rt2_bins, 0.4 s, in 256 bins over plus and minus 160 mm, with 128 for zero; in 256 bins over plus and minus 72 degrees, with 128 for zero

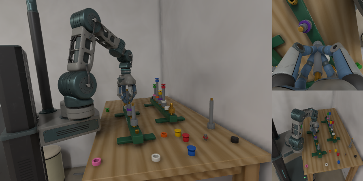R 353 -23 951, 0 0 -100, 8 100 0, 10, tips 0 -14 156, 14 0 157, 0 15 157, -14 0 156. Base. Camera -64 -806 1150, 52 84 -16, 85 -53 -6

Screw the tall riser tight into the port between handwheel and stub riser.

0 128 128 128 128 128 42 255 128 128 128 128 128 128 128 128 128 128 128 128 128 128 128
